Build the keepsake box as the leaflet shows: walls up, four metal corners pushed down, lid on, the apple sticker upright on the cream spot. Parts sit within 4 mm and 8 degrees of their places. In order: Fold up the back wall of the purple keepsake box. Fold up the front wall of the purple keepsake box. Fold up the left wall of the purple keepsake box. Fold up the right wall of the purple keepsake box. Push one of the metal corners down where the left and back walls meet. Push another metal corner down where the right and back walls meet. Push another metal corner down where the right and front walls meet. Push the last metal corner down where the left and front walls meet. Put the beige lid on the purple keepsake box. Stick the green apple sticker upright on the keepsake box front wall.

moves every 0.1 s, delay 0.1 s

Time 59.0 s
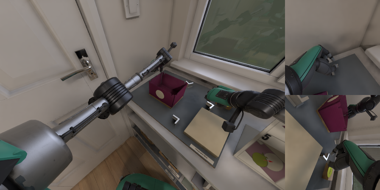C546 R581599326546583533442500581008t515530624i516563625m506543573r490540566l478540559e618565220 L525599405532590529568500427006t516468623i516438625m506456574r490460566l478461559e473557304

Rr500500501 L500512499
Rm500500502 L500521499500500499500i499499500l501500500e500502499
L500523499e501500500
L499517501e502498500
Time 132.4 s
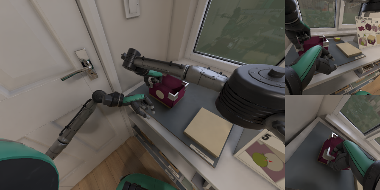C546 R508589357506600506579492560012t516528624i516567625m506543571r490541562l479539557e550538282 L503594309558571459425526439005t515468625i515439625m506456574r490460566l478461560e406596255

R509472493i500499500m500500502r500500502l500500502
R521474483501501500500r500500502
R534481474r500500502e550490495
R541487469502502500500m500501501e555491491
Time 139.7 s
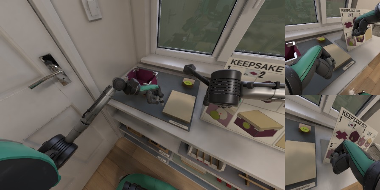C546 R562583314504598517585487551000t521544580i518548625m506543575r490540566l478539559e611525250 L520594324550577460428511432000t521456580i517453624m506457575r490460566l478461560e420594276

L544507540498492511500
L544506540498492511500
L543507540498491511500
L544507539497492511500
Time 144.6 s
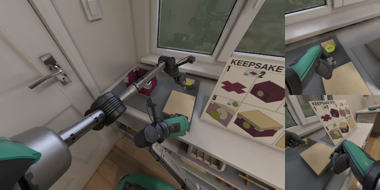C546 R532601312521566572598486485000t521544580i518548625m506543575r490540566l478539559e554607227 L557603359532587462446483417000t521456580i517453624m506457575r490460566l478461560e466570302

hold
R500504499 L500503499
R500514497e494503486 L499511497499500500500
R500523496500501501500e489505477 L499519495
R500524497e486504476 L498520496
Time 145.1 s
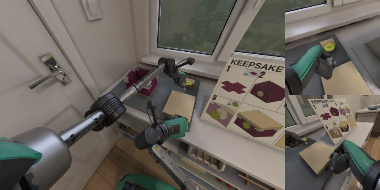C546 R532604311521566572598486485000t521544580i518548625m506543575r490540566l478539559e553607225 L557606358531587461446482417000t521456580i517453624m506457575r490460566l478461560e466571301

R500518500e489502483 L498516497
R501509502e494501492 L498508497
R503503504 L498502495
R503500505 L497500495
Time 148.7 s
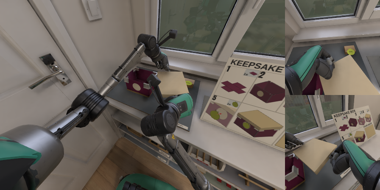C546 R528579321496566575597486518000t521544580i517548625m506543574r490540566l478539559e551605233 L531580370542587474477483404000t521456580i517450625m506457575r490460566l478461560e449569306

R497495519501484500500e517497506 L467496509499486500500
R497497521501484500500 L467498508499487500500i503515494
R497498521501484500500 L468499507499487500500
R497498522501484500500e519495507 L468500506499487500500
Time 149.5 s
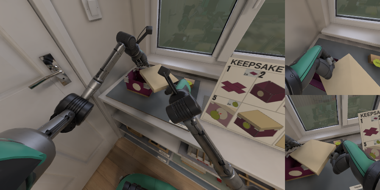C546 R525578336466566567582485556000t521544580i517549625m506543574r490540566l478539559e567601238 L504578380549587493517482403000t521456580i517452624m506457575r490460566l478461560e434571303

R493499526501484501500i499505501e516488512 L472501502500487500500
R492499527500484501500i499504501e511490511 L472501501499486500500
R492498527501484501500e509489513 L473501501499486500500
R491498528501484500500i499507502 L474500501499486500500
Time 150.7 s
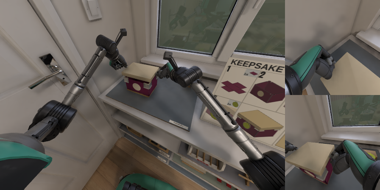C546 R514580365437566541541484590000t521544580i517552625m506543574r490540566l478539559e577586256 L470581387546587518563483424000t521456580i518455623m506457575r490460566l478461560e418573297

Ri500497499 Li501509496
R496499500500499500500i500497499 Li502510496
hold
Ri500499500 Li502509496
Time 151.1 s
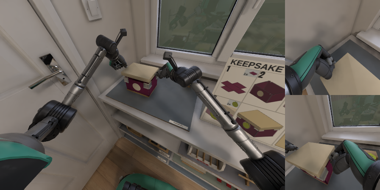C546 R514579365437566540541484590000t521544580i518545623m506543574r490540566l478539559e577586256 L470581387545587518563483424000t521456580i518455624m506457575r490460566l478461560e418573297

Ri500498499
hold
Li499509496
Li498508496
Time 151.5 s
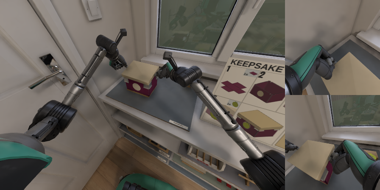C546 R514579365437566540541484590000t521544580i519539620m506543574r490540566l478539559e577585257 L470581387545587518563483424000t521457580i521456623m506457575r490460566l478461560e418573297

Ri499504502
Li500505498
hold
hold
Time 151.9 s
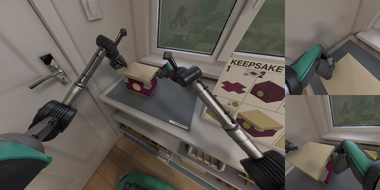C546 R514579365437566540541484590000t521544580i519540621m506543574r490540566l478539559e577585257 L470581387545587518563483424000t521457581i518455623m506457575r490460566l478461560e418573297

hold
R496500503499498499500 L501504500499499498500i500506497
R496500507498497497500i499503502 L500508501498498496500i500506497
R496500508498496496500 L500510501497497495500i500505497
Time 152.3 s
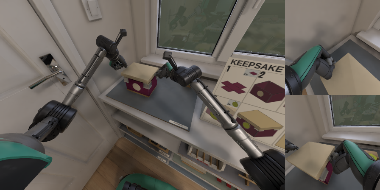C546 R514580366437567539539485591000t521544580i519540621m506543574r490540566l478539559e577585257 L469582387546587518564481425000t521456580i517454624m506457575r490460566l478461560e418573297

R496500506498497497500i499503501 L501508500498498496500
R497503503i499503501 L502508499
R497506501i499506502 L503509499
R498506501 L504507501
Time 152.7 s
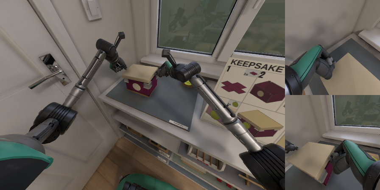C546 R514581368438570535536485592000t521544580i518541622m506543574r490540566l478539559e577582260 L469585387549585517565477427000t521457580i518454624m506457575r490460566l478461560e419575296

R499504503i499506502e503495502 L506503502i499504498
R500502501e505495502 L507501500
R501502499 L508501497i499503498
R499506497501500502500 L507502497501500502500
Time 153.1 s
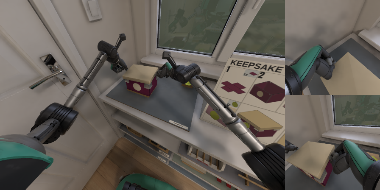C546 R515582368438570536536485592000t521544580i518545623m506543574r490540566l478539559e578581260 L470586388549585517565477427000t521457580i518454624m506457575r490460566l478461560e419575296

R499510498502500504500 L506501497502500504500i498502499
R498512499502500505500 L505502498502501505500
R497510500502499504500i500502501 Li498501499
R497506501i500501500 Li498501499
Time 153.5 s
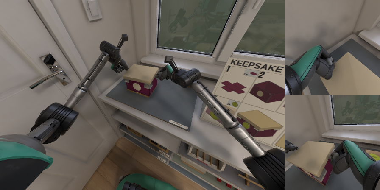C546 R515585368435566537537485592000t521544580i518545623m506543574r490540566l478539559e579584257 L470586388545587520566483427000t521457580i517454624m506457575r490460566l478461560e419575296

Ri500500501 Li497500499
Ri500499500 Li497500499
Ri500499500 Li497499500
Ri500498499
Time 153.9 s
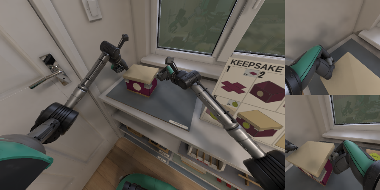C546 R515586368434565538537484592000t521544580i518543622m506543574r490540566l478539559e579585257 L470586388545587520566483427000t521456580i517453624m506457575r490460566l478461560e419575296

Li496498500
L502501500500500500500
Li496498500
R498499500 L501499499i496497500
R498496500i500501500 L501496500
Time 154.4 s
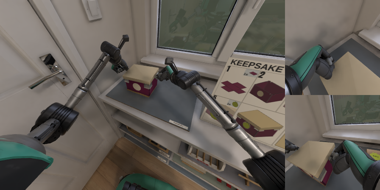C546 R515586368434565537536484592000t521544580i519541621m506543574r490540566l478539559e579585257 L471587388545587520566483427000t521456580i517452624m506457575r490460566l478461560e419575296

R499493500 L501493500i496497500
R499492499 L502492500i496498499
R499494499 L501494499
L501497499
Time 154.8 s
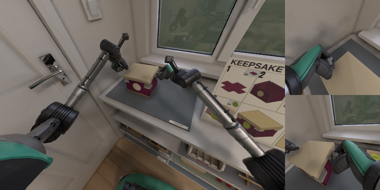C546 R514584368434565537536484592000t521544580i519540621m506543574r490540566l478539559e579584257 L471585388545587520566483427000t521456580i517451625m506457575r490460566l478461560e420575297

hold
hold
Ri500500501 Li496498499
Ri500499500
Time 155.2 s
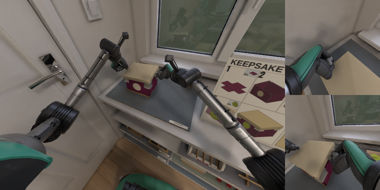C546 R514583368434565537536484592000t521544580i519540621m506543574r490540566l478539559e579584257 L471584387545587519566483427000t521456580i517450625m506457575r490460566l478461560e420574297

hold
Li496498499
Ri500502500
R500500500i499502501
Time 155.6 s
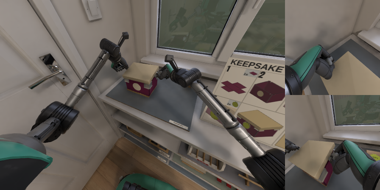C546 R514583368434565537536484592000t521544580i519539621m506543574r490540566l478539559e579584257 L471584387545587519566483427000t521456580i517450625m506457575r490460566l478461560e420574297

R500501499i499503501 L500500499
R501503498 L501500498
R501505498 L501501498
R501507498 L501502498
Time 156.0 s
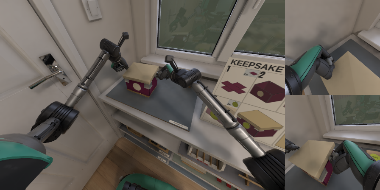C546 R514584367434565537536484592000t521544580i519541621m506543574r490540566l478539559e579584257 L471584387545587519566483427000t521456580i517450625m506457575r490460566l478461560e420575297

R500507499i500499500 L501503498
R500507500 L501503499
R500506500 L500504500
R500506500 L500504500
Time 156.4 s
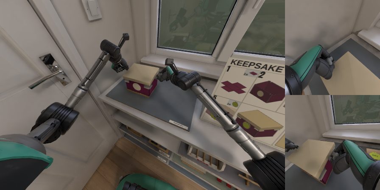C546 R515587367434565537536484592000t521544580i519540621m506543574r490540566l478539559e579585256 L471585387545587520566483427000t521456580i517450625m506457575r490460566l478461560e420575296

R500504501
L501500500i496498500
hold
hold
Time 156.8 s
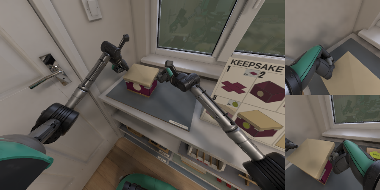C546 R515589367434565537536484592000t521544580i519540621m506543574r490540566l478539559e579586255 L471586387545587519566483427000t521456580i517450625m506457575r490460566l478461560e420575296

Li496497500
R500500500i500501500 L500500500i496498500
R500502500 L500501501
R500504501 L500503501
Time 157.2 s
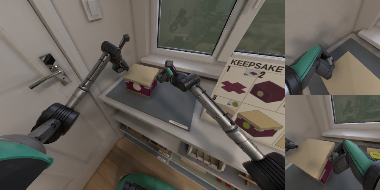C546 R515589367434565537536484592000t521544580i519540621m506543574r490540566l478539559e579586255 L471587387545587519566483427000t521456580i516449626m506457575r490460566l478461560e420575296

R500505502 L500504502i497499499
R500504502 L500504501i497500499
R500505501 L500504501
R500505500i500499500 L500505500
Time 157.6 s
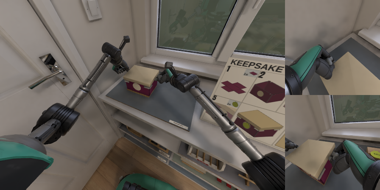C546 R515590368434565537536484592000t521544580i519540620m506543574r490540566l478539559e578586255 L471588388545587519566483427000t521456580i517450625m506457575r490460566l478461560e420576296

R500506499 L500505499i497499499
R499505499 L500504499
L500502499
hold
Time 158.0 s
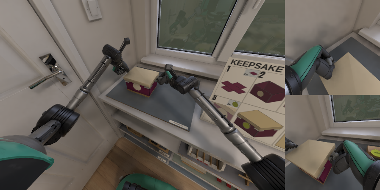C546 R515593368434565537536484592000t521544580i519539620m506543574r490540566l478539559e578587255 L471590388545587519566483427000t521456580i517451625m506457575r490460566l478461560e420577295

R500500500
Ri500501501 Li497497500
hold
R502500499i499502501 L498500501
R505499497i500501500 L495500503i496497500
R508499495i500501500 L492499505i496496500
R510497494500501500500i499506503 L490497505i499499500
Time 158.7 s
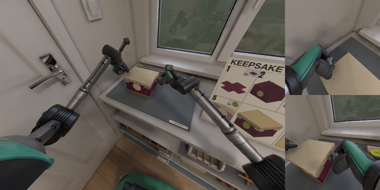C546 R516593367434565537536484592000t521544580i519540621m506543574r490540566l478539559e579587254 L471590388545587519566483427000t521456580i517451625m506457575r490460566l478461560e420577295

R514492496498505501500i498507503e508499497 L493488503502502501500i500501500
R516485498495509503500i499506502 L498476500504505502500i500499500e493491503
R519485500493513505500 L506471496507509504500i500499500
R521490502492516506500i500500501 L512473492509511505500
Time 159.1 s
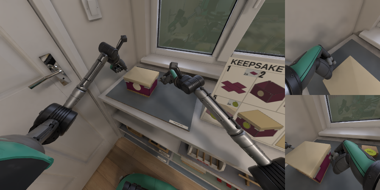C546 R521590366435565539542488590000t521544580i517547624m506543574r490540566l478539559e581587253 L468586389544587520564485424000t521456580i517453624m506457575r490460566l478461560e418575296

R523497504491517507500i500498500 L519481489510513505500i500502500
R523499505491517507500i500499500 L521484488511513505500
R523502505491517506500i500501500 L523488487511514506500i500501500
R523502505491518506500 L523488487511514506500i500499500
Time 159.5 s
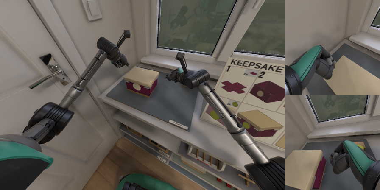C546 R530587368439564546562503579000t521544580i517547624m506543574r490540566l478539559e579587254 L474577386542587525551500414000t521456580i517453624m506457575r490460566l478461560e415574295

R523503505491518506500e495496507 L523489487510514505500
R523503506491517506500i500502501e503490509 L523488487510513505500
R523503506491517506500i500502501e504488510 L523489487510513505500i500498501
R523503506491517506500e499490510 L523489487510513505500i500498501
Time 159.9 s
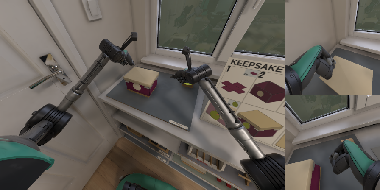C546 R540589370445565552578517560000t521544580i518546624m506543574r490540566l478539559e578586256 L483573381540587530533516407000t521456580i518455624m506457575r490460566l478461560e414574294

R523504505491517506500e500488511 L518491489509511504500
R522503506491517506500e502486512 L514493492507508503500
R523503506491518506500e502484513 L508496495504505501500
R523503506491518507500e502482513
